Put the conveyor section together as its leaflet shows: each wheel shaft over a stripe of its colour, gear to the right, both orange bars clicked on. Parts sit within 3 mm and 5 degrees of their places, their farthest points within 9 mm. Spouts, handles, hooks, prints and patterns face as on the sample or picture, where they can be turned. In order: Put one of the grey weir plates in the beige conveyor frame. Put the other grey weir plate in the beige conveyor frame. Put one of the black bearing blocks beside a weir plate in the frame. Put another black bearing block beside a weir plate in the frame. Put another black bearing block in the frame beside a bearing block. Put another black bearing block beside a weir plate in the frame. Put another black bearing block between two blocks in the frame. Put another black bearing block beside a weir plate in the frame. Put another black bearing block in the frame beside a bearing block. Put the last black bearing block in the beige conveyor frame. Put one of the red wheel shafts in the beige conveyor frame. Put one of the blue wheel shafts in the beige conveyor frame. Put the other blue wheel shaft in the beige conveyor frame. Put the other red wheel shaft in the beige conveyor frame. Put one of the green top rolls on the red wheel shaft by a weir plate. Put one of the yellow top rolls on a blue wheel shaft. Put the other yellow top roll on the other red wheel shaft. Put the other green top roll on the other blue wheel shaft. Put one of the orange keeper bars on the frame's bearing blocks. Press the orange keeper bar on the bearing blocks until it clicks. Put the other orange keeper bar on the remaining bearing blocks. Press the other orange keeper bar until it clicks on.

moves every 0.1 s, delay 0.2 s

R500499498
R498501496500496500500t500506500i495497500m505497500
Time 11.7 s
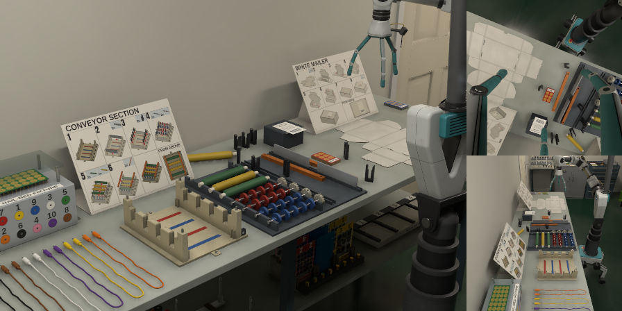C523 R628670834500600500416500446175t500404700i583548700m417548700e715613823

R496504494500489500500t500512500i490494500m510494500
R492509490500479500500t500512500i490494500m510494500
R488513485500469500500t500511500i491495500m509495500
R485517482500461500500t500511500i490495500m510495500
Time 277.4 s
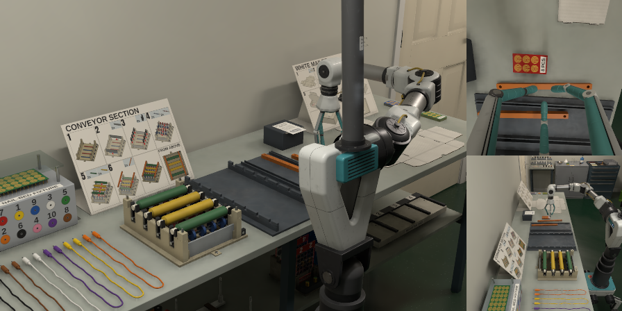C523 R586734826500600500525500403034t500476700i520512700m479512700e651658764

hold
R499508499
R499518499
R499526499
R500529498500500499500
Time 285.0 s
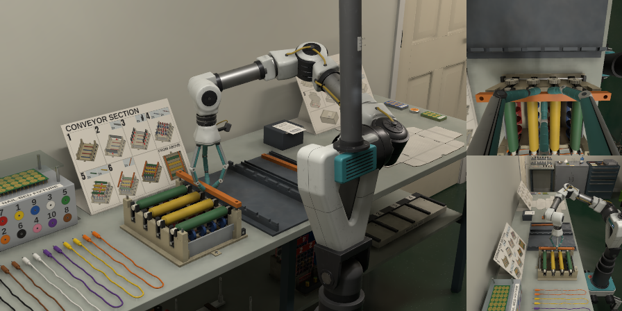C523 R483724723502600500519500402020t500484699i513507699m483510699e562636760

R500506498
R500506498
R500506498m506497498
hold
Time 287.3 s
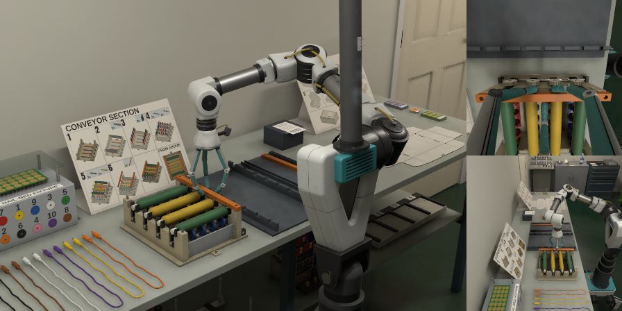C523 R483728723502600500519499402035t500476699i521512700m479512700e561638760

R498491495500500502500t500504500
R497495495t500506500i495497500m505497500
Rt500506500i495497500m505497500
Rt500505500i495497500m505497500
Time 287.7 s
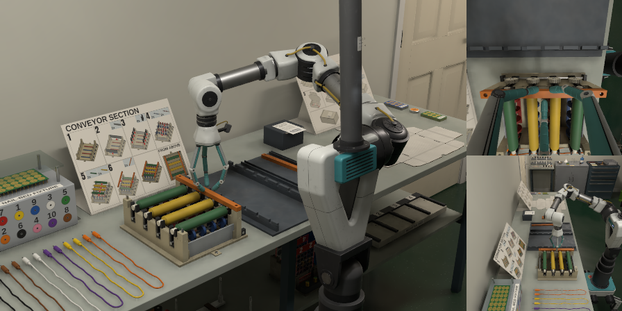C523 R483724722501600500519500402026t500480700i516509700m483510700e562637760

Rt500506500i495497500m505497500
Rt500506500i495497500m505497500
Rt500506500i495497500m505497500
Rt500506500i495497500m505497500
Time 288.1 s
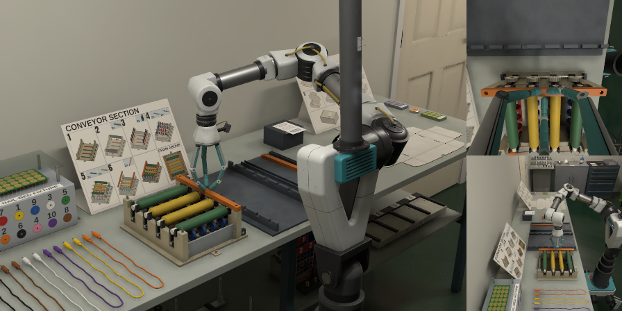C523 R482724722500600500519500402011t500488700i510506700m490506700e561637760

Rt500506500i495497500m505497500
Rt500502500i499500500m501499500
Rt500511496i486492494m513492494
Rt500506498i492495497m508496497
hold
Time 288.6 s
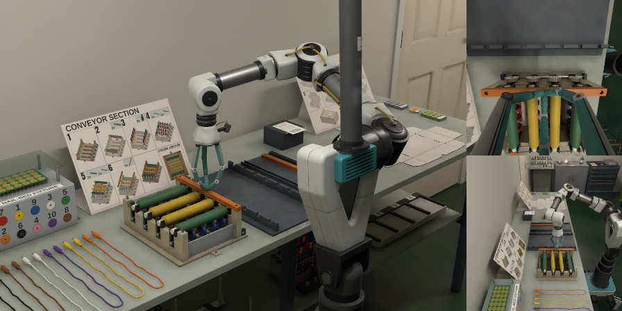C523 R482724722500600500519500402000t500495700i505503700m495503700e561637760

Rt500505498
Ri493496497
Rm507496497
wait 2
R500503499
R500507499
R500511499
R500513499t500511496i486492494m514492494
R500517499t500525488i469482483m531482483
R500521499t500538480i454473469m545474469
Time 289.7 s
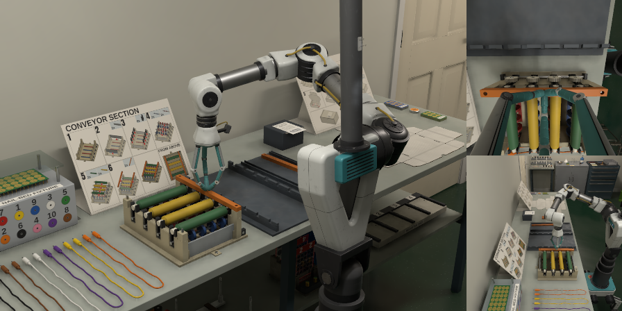C523 R482725722500600500519500402000t500495699i505503699m495503699e561637760

R500524499t500538479i454473468m546473468
R501526499e496509501
R501527499e496509501
Rt500537481i455474470m545474470e498510503
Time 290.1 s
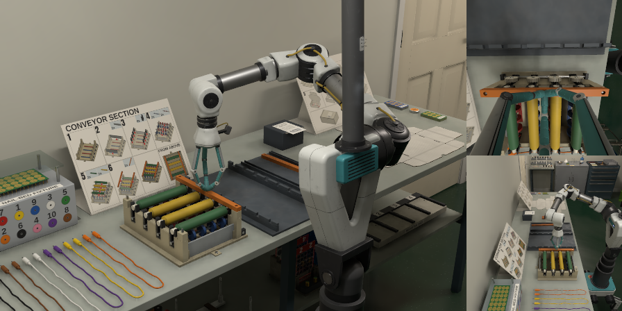C523 R482725722499600500519500402000t500497698i503502698m497502698e561638760

hold
Rt500499502i499499502m501499502
hold
Rt500500502
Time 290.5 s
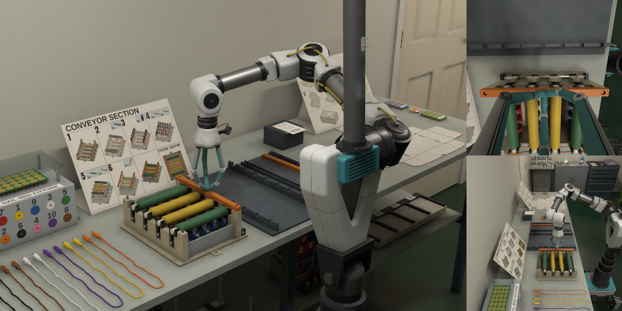C523 R482726722499600500519500402000t500496697i503502697m496502697e561637759

Ri499500502m501500502
R500527500500499498500m497502502
hold
Rt500502499i494497498m506497498
R500522500
R501514500
R501506500t500500501i496498500m504498500
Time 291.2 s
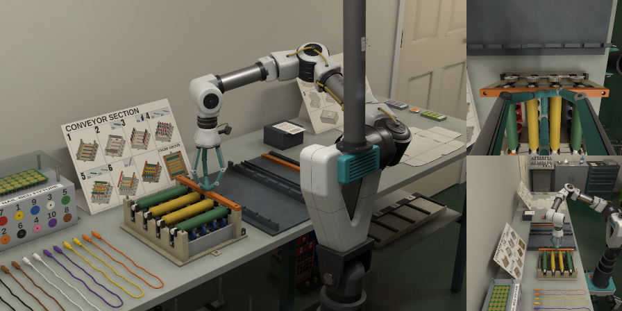C523 R482726722499600500519500402000t500496697i504503697m496502697e561637759

R501500500t500492502i504502502m496503502
R502496500t500484503i513507503m487508503
R503494501t500482503i516509503m484509503
R503494500t500483502i515508502m484509502
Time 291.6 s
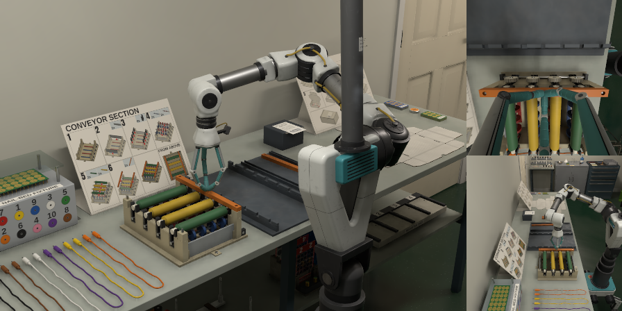C523 R482726722500600500520500402000t500493697i505503697m495503697e561637759

Rt500490501i508505501m493504501
Rt500498500i502501500m498501500
Rt500502500
Rt500503500m501499500
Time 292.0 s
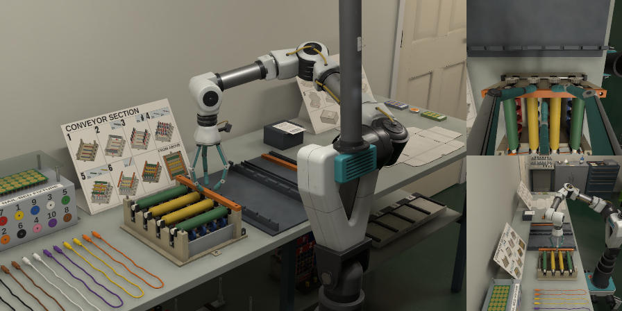C523 R483724723500600500520500402038t500473700i521512700m478513700e562636760

hold
hold
R500500499
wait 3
R500500499
hold
hold
R500505499
R500509499
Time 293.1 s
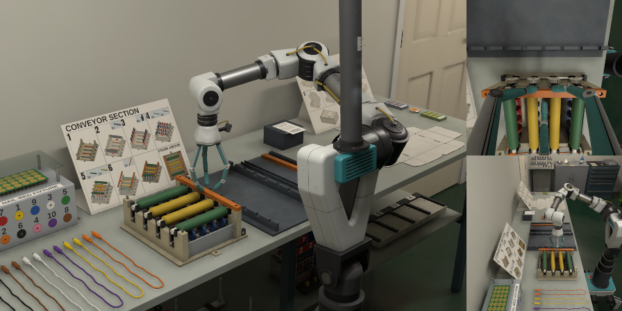C523 R483724723500600500520500402035t500476700i521512700m479512700e562636760

R500512499
R500511498
R500508498
hold
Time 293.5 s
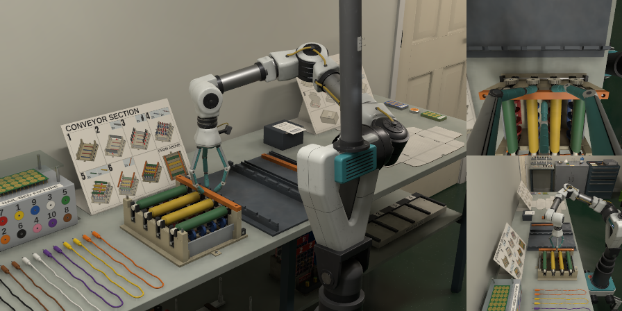C523 R483726723500600500520500402035t500476700i521512700m479512700e562637760

R500502499501500500500
hold
Rt500506500i495497500m506497500
Rt500511500i490494500m510495500
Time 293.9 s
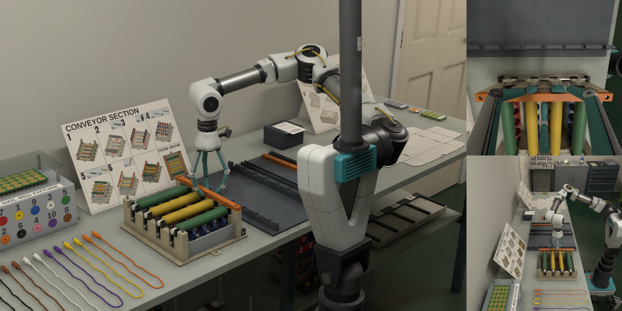C523 R483729723500600500520500402035t500476700i521512700m479512700e561638760

Rt500504499i495497499m505497499
Rt500503499i496498499m505497498
Ri498500498
Rt500505499i496499499m507496498
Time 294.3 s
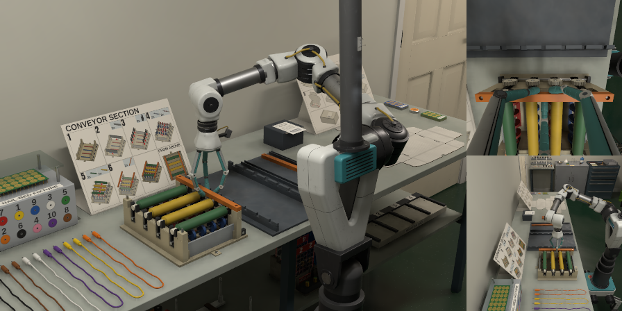C523 R483729723500600501520501402023t500482700i515508700m484510701e561638760

Rm506496498
hold
hold
Rt500503499i496500499
hold
R500498498
hold
hold
R500495498
R500493498
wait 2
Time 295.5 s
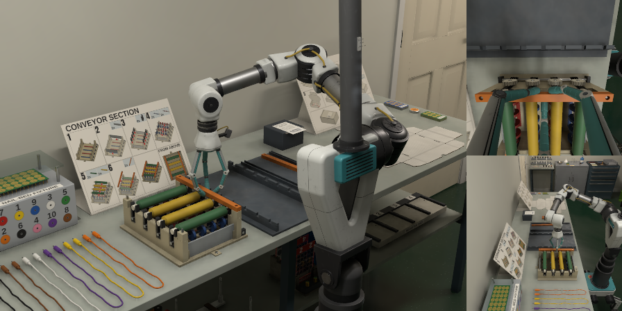C523 R483729723500600501520500402022t500483699i515508699m484509700e561638760

R500496498
hold
hold
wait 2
Rt500501500i498501500m503498499
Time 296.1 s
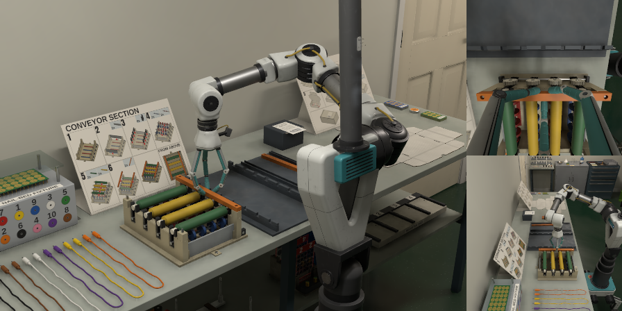C523 R483728723500600501520500402022t500483699i515508699m483509700e562637760

Rt500499500i500501500m499500500
Ri501501500
Rt500498500i502501500m499501500
Rt500498500m498501500
Rt500497500i502502500m497502500
Rt500495500i504503500m497502500
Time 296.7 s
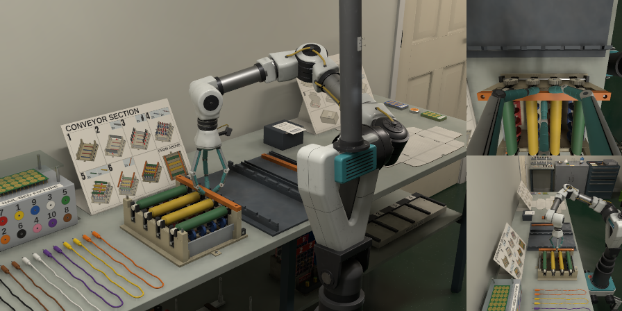C523 R483727723500600500520500402026t500481699i517509699m482510700e562637760

Rt500495500
Rt500497500
Ri501501500
hold
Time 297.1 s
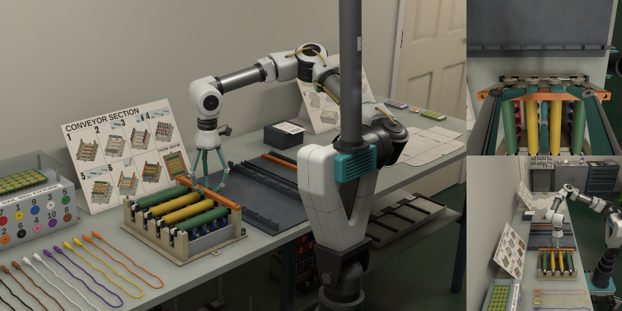C523 R483727723500600501520500402035t500475699i521511699m479512700e562637760

hold
R502488502t500501500m501500499
R507479507
R518479524
R532487540500499500500
R541495554e555505524
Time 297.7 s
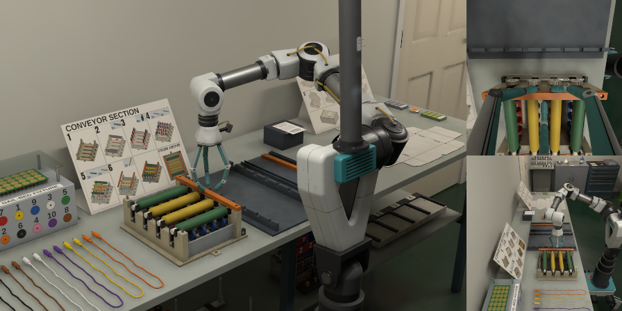C523 R484724724500600501520501402034t500476699i521512700m480512699e563636760

R546498561e561506523
R547498562
R547498562
R547499562500499500500
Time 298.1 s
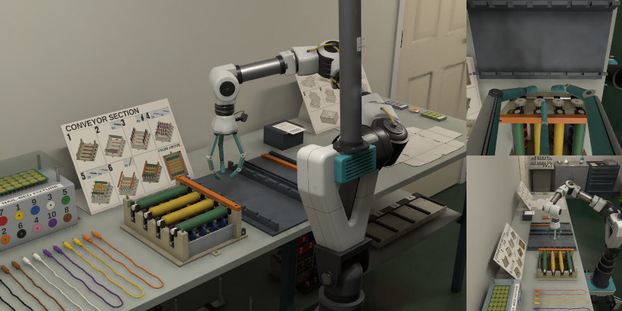C523 R497722742500600500520500402034t500476699i521512700m480512699e579636767

R547499562
R547499562e554513507
R547499562501499499500e552512504
R547498562e547510501
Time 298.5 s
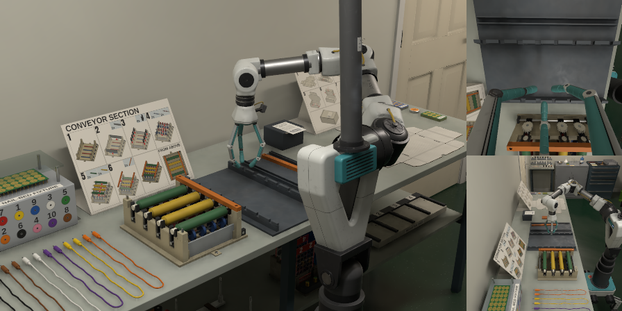C523 R513722762499600500521500402034t500476699i521512700m480512699e599640772

R547498562501499499500e545513500
R547498562e539513499
R547499563e536513498
R548499563e532511497
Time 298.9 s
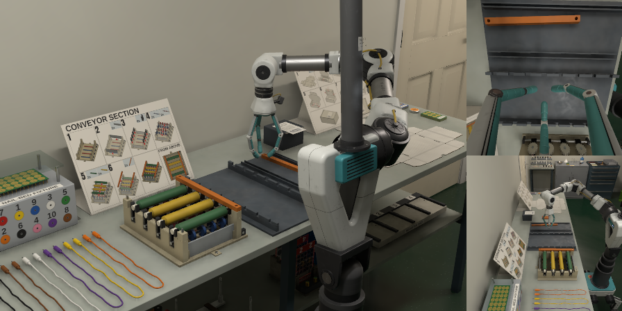C523 R528721783500600500522500403034t500476699i521512700m480512699e615644772

R547498562501499500500e527511497
R547498562e523510497
R546501559e517509498
R538513549e511512500
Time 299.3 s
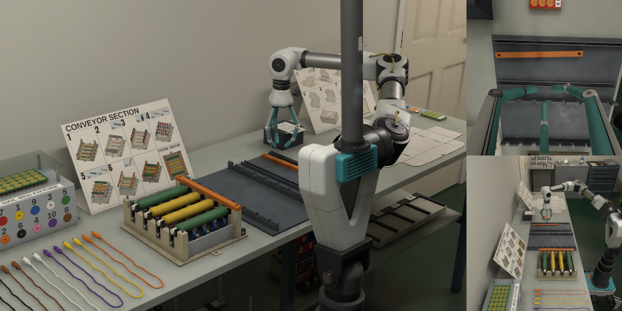C523 R544721804500600500523500403034t500476699i521512700m480512699e627647771

R528526535501499499500
R516534520
R508533509
R503522503
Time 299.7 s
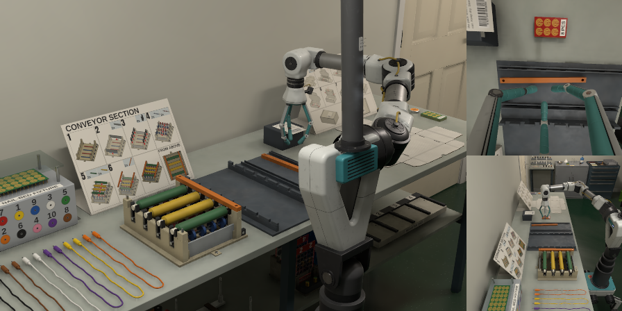C523 R556727820500600500524500403034t500476699i521512700m480512699e631651771

R501511499
hold
hold
hold
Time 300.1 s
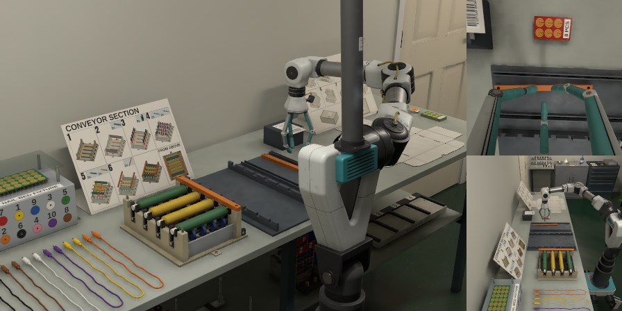C523 R558734821500600500524500403034t500476699i521512700m480512699e632654771

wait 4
R499507499
R499515499
R499523499499500500500
R499526499
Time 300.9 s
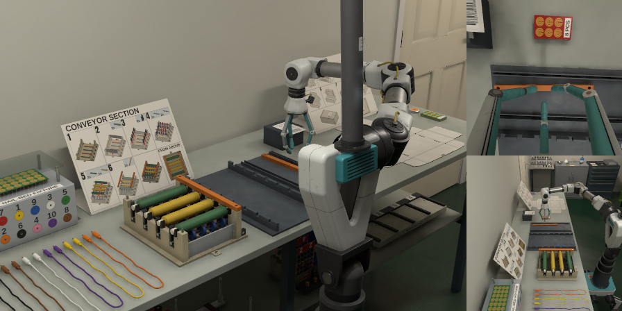C523 R558735821500600501524501403034t500476699i521512700m480512699e632654771

R498526499
R498525499
R499523499
R500520498
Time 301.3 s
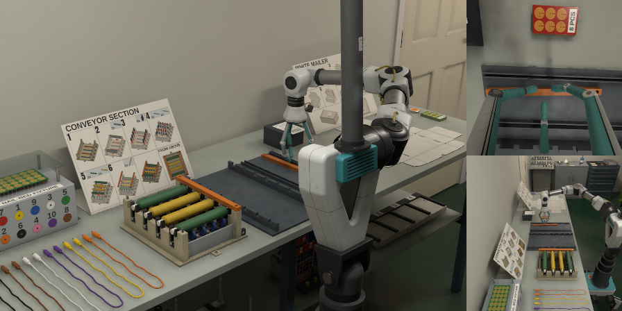C523 R557744822500600500524500403034t500476699i521512700m480512699e631657772

R500513498
hold
hold
hold
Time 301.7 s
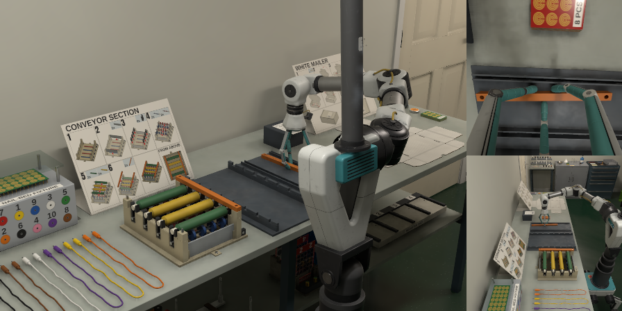C523 R557751822500600500524500403034t500476699i521512700m480512699e630660773

Rt500503500i498499500m502499500
Rt500508500i493496500m507496500
Rt500501500i498499500m502499500
Rt500503499i495497499m504497499
Rt500504499i495498499m505497499
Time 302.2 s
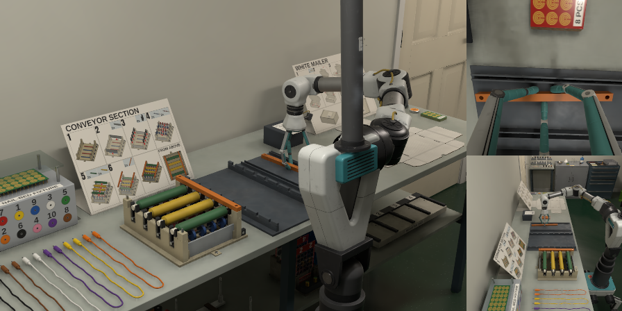C523 R557751822500600500524500403026t500481700i517510699m483510699e630660773

Ri495497499
hold
hold
Ri497500499
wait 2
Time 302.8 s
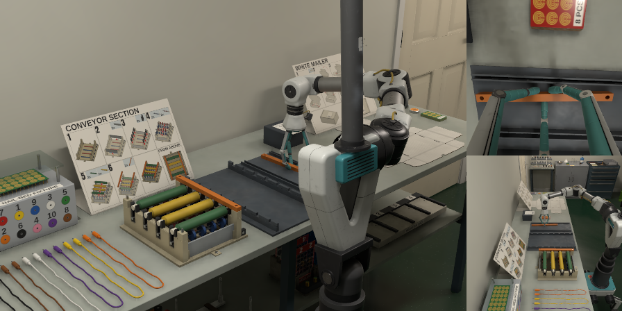C523 R557751822500600500524500403022t500482699i515508699m484510699e630660773

hold
R500486499
R500473499e501489498
R499453498
R498440496
R491433488
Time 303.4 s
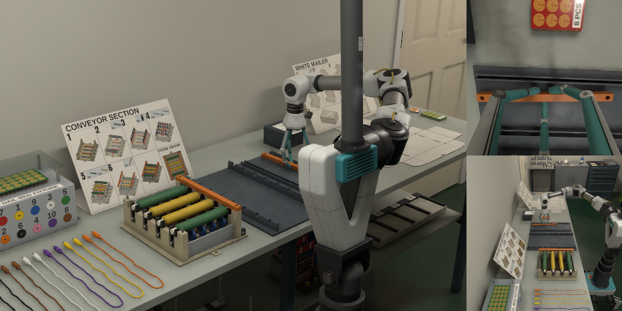C523 R557748822500600500524500403023t500483699i515508699m484510700e630659772

R483436478i497501499m505496498
R470453462
R459473449500501500500e483486501
R452489440i497498499m505497498e478487502
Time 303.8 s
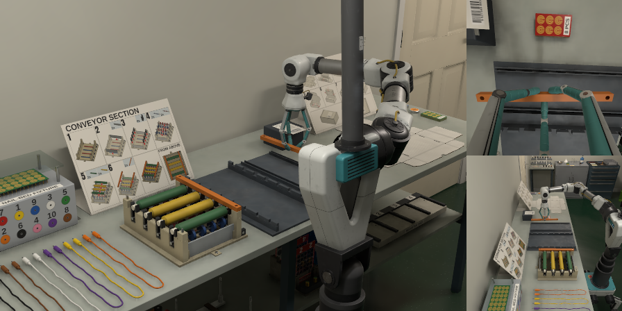C523 R555729819500600500524500403023t500483699i515508699m484510700e630652771

R449496436
R448498435
R448498434
R448499435
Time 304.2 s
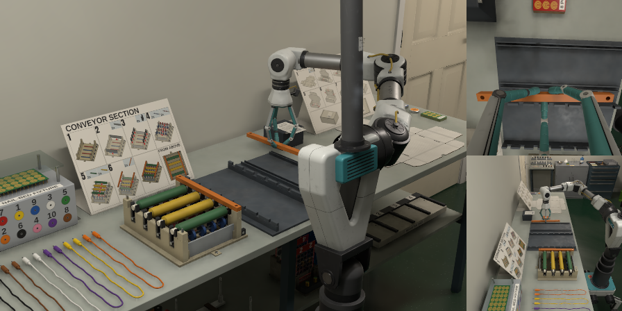C523 R540722802500600500523500403022t500483699i515508699m484510699e624647772

R448499435499501500500e455489500
R448499435
R448498435
R448498435
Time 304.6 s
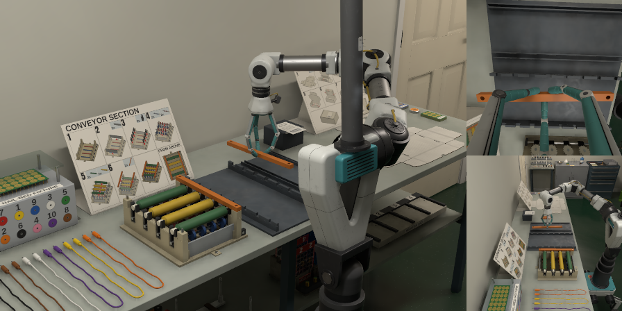C523 R523722782500600500523500403022t500483699i515508699m484510699e611644773

R448498434500501501500
R448499434
R448499435e442492484
R448499435
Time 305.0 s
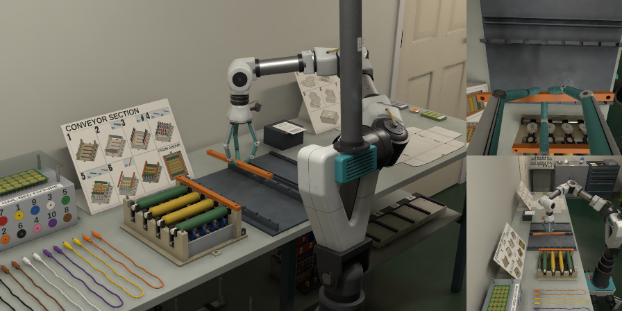C523 R505722761501600500522500402022t500483699i515508699m484510699e593640771

R448498435
R448499435
R448499435500501500500
R448499435
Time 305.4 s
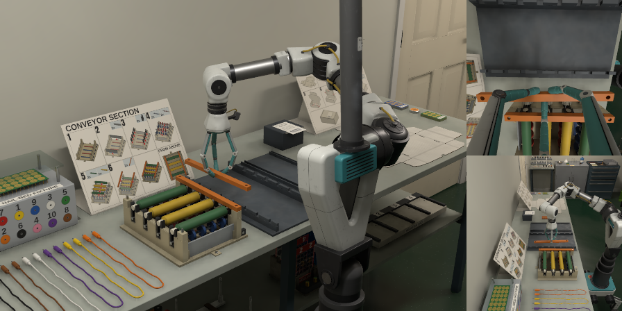C523 R488722740500600500522500402022t500483699i515508699m484510699e572637765

R448498435
R449499435i497500500m504497499e444502456
R449499435
R449499436500501501500
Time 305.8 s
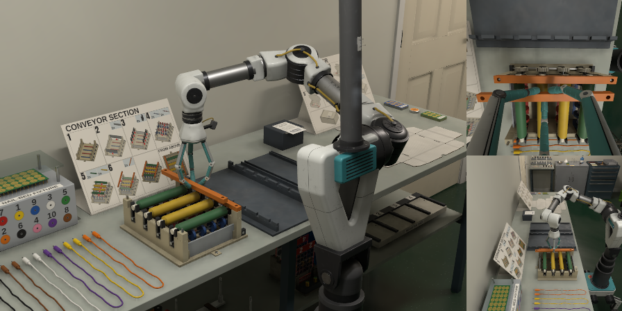C523 R470722720501600500521500402022t500483699i515508699m484510699e551637753

R451499438
R460501449
R471503462
R484503478
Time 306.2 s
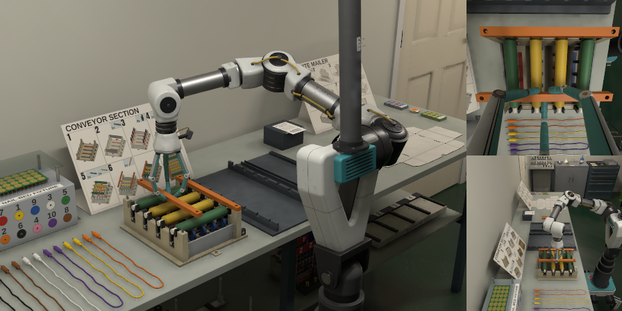C523 R453722700501600500520500402022t500483699i515508699m483510700e533639737

R493502489
hold
hold
hold
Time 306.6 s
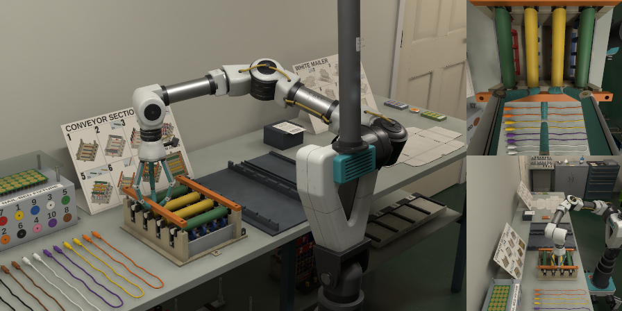C523 R445723690501600500520500402022t500483699i515508699m483510700e526641728

hold
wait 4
Ri496500498
hold
Ri498499499
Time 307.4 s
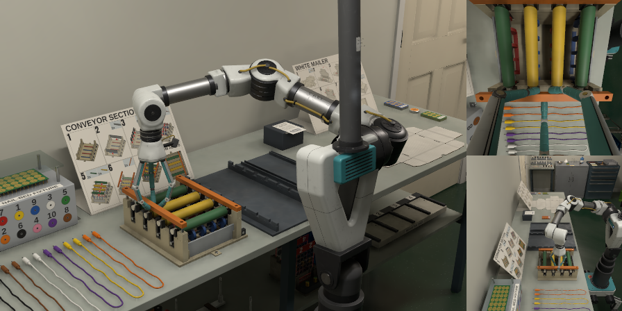C523 R445723690500600500520500402022t500483699i515508699m483510700e526641728

hold
hold
R502501499
R503503499
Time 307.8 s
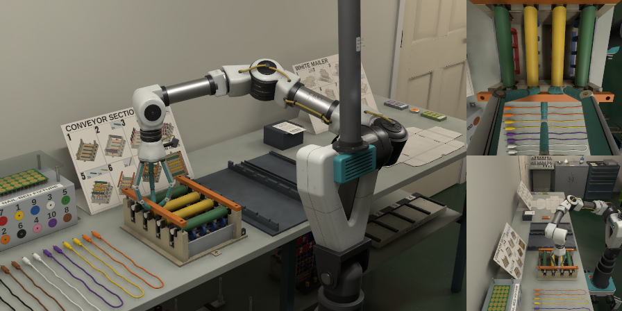C523 R445723690500600500520500402022t500483699i515508699m483510700e526641728

hold
R502502499
R501502499
R500504499
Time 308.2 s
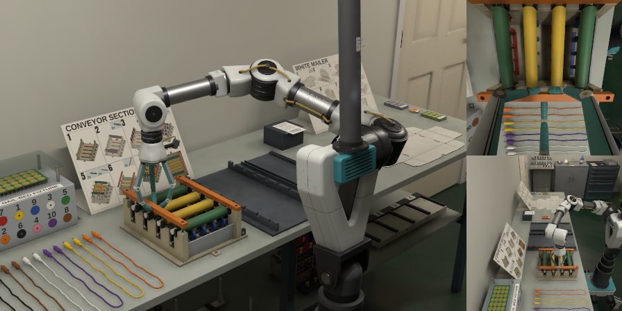C523 R446724690500600500520500402022t500483699i515508699m483510700e526642728

R500505499
R500506499
R500506499
R501506499
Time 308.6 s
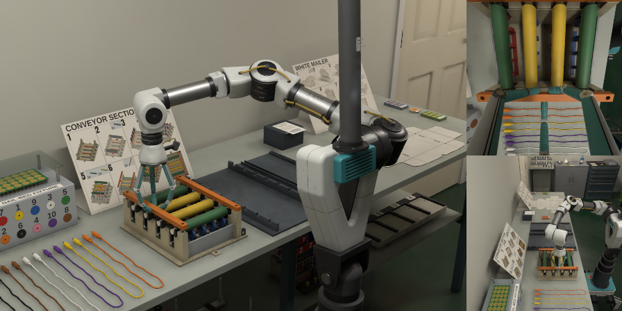C523 R446726690500600500520500402022t500483699i515508699m483510700e526642728

R501504499i497500499
hold
hold
Ri498500500
